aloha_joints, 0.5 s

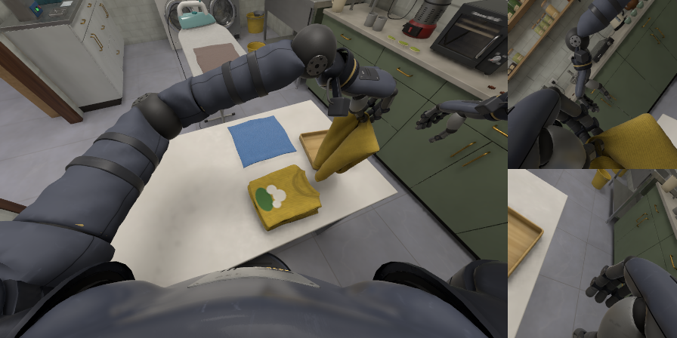R joints 64 88 -63 86 96 -55 -12, 513 -555 202, 0 0 -100, 99 13 0, 41, tips 15 19 125, 21 74 126, 4 75 125, -12 75 122, -27 78 109. L joints 82 -2 -69 89 75 -51 -4, 439 -265 322, 15 -38 -91, 2 93 -38, 0, tips 17 -43 122, 22 -57 126, 3 -56 125, -13 -51 122, -27 -53 109. Torso joints 695. Base. Head 0 57. Camera 120 0 593, 54 0 -84, 0 -100 0
[1.432, -0.031, -1.207, 1.560, 1.317, -0.894, -0.063, 0.00, 0.017, -0.043, 0.122, 0.022, -0.057, 0.126, 0.003, -0.056, 0.125, -0.013, -0.051, 0.122, -0.027, -0.053, 0.109, 1.119, 1.529, -1.093, 1.501, 1.675, -0.961, -0.201, 0.43, 0.015, 0.019, 0.125, 0.021, 0.074, 0.126, 0.004, 0.075, 0.125, -0.012, 0.075, 0.122, -0.027, 0.078, 0.109, 0.695, 0.000, 0.000, 0.000, 0.001, 0.999]

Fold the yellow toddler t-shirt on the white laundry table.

[1.397, -0.022, -1.228, 1.577, 1.280, -0.865, -0.063, 0.00, 0.018, -0.065, 0.111, 0.020, -0.041, 0.118, 0.004, -0.049, 0.122, -0.013, -0.052, 0.122, -0.027, -0.053, 0.109, 1.119, 1.529, -1.093, 1.501, 1.676, -0.960, -0.201, 0.43, 0.015, 0.019, 0.125, 0.021, 0.075, 0.126, 0.004, 0.075, 0.125, -0.012, 0.075, 0.122, -0.027, 0.078, 0.109, 0.695, 0.000, 0.000, 0.000, -0.002, 0.999]
